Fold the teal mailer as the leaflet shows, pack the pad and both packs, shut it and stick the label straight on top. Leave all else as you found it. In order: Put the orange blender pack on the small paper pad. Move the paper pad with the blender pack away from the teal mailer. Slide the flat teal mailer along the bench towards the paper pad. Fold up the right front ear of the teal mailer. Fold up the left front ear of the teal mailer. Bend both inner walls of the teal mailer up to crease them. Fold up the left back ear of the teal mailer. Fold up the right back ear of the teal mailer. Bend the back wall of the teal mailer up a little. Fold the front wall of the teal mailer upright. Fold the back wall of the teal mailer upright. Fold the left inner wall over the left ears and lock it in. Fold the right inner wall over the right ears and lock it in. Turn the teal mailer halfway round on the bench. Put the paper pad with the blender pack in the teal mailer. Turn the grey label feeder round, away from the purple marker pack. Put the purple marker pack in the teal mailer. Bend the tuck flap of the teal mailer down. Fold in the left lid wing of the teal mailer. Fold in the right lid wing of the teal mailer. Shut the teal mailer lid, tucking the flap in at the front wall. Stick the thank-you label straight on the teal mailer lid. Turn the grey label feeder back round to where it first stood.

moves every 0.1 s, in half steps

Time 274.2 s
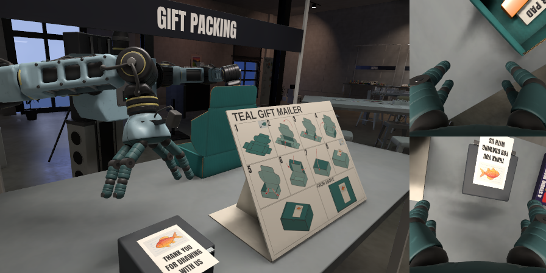C515 R481558357515595473436489424111t519420622i519582621m481582621r481420623e397517379 L541561517526596487405527512088t519552631i519448631m481448631r481552631e505514597

R547508401543528521500t500509505i500491505m500491505r500507504
R540516413538524518500t500501501i500497502m500497502r500503502
R532528433531520513500i500499501m500499501r500501501
R516534460518512509500
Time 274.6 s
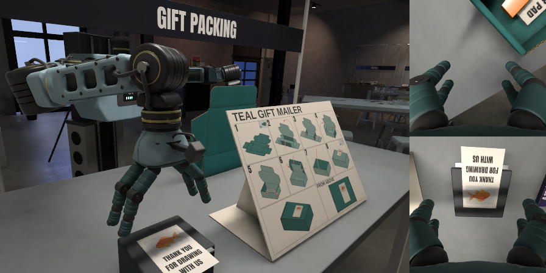C515 R488561342502600497426499433111t519424625i519577624m481577624r481423624e421517382 L542562517526596487405527512088t519552631i519448631m481448631r481552631e505514597

R508532480508508504500
R501522494
R499512498
hold
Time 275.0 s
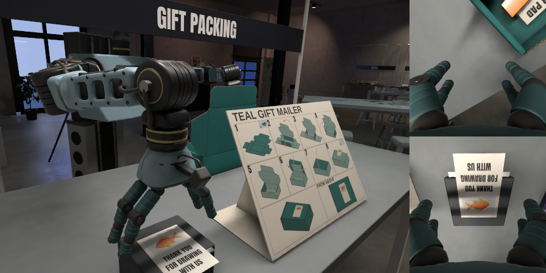C515 R489566339500600501424500435111t519422624i519578624m481578624r481422624e427517385 L542562517526596487405527512088t519552631i519448631m481448631r481552631e505514597

hold
hold
R497508502t500502501i500498501m500498501r500502501
R497520502t500504502i500495503m500495503r500506503
R497536502t500505503r500505503
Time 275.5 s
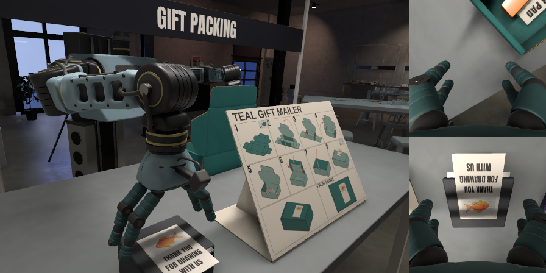C515 R489567339500600500424500435111t519424625i519577625m481576625r481424625e427518384 L542562517526596487405527512088t519552631i519448631m481448631r481552631e505514597

R498548501t500504503i500496503m500496503r500504503
R498552501t500503502i500496502m500496502r500503502
R498548501t500504502i500492503m500492503r500507503
R497534502t500501500i500499500m500499500r500501500
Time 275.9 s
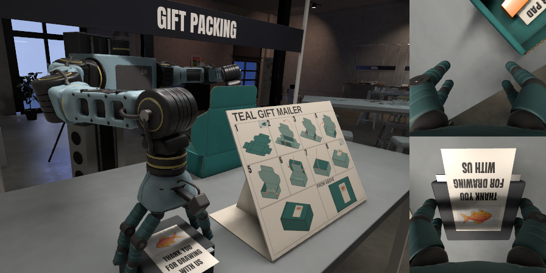C515 R489575339500600500424500435111t519428628i519572627m481572627r481428627e427522385 L542562517526596487405527512088t519552631i519448631m481448631r481552631e505514597

R497524502t500506502i500492503m500492503r500508503
R498524501i500491504m500491504r500507503
Rt500506503i500489505m500489505r500509504
Rt500507503i500488505m500488505r500510504
